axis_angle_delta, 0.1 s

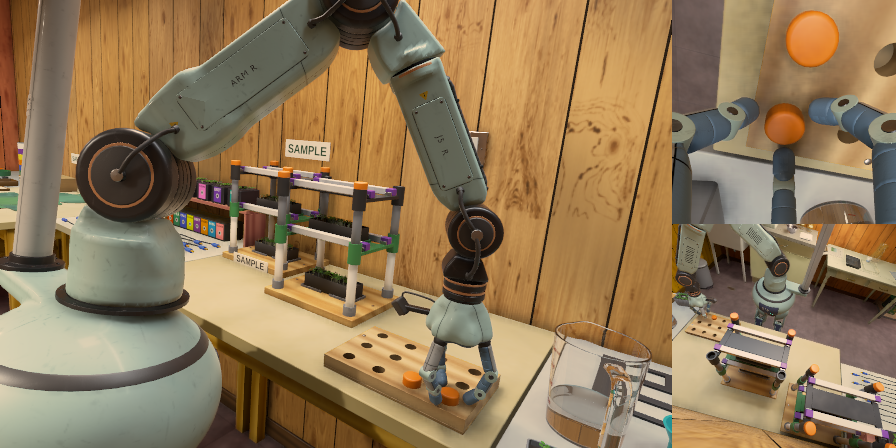R 264 -359 46, 0 0 -100, 96 -26 0, 41, tips 0 -29 147, 25 14 146, -25 14 146. Base. Camera -312 -557 401, 78 60 -19, 62 -78 8

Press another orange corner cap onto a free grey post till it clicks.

position: 0.1 -0.1 -0.2; gripper: 2.6; thumb: 0.0 0.6 -0.1; index: -0.6 -0.4 -0.1; middle: 0.6 -0.4 -0.1
base: 0.0 0.0 0.0
